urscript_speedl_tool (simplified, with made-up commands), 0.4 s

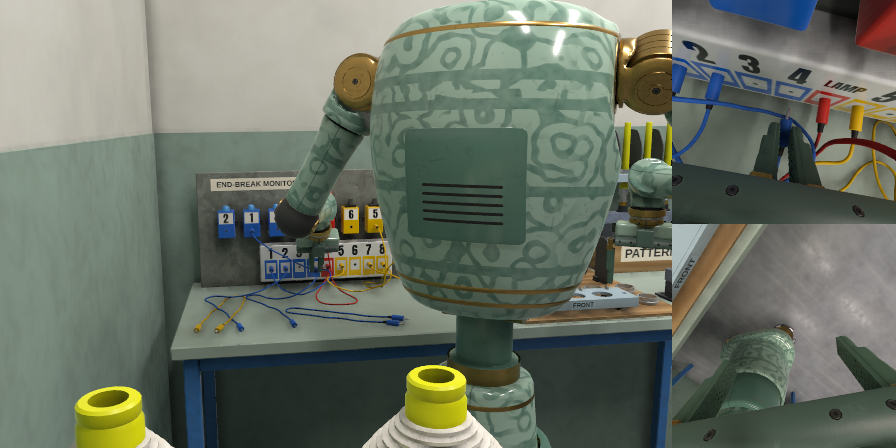R 634 337 1250, 0 100 0, 89 0 -45, 110. L -61 400 1663, -7 87 49, 99 1 14, 11. Base. Camera 470, 0 17 99, 100 1 0

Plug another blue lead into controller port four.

right: speedl(in_tool([0.000, 0.000, 0.000, 0.00, 0.00, 0.00]), a=5)
right: rq_move(0)
left: speedl(in_tool([0.036, -0.002, 0.017, 0.01, -0.03, 0.00]), a=5)
left: rq_move(255)
set_base([0.000, 0.000, 0.000])
